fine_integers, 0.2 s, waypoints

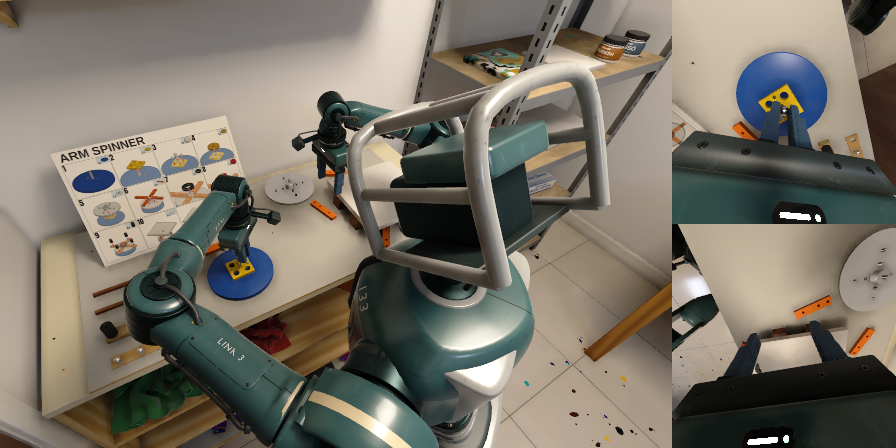R 391 -317 189, 0 0 -100, 89 -46 0, 70. L 482 -57 91, 0 0 -100, -31 95 0, 12. Base. Camera 41 331 771, 31 -63 -71, -87 -49 5
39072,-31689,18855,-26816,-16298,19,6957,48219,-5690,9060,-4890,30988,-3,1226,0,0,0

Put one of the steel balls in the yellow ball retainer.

39075,-31668,18869,-26780,-16462,80,6957,47916,-5803,7966,-4750,31041,17,746,-27,25,0
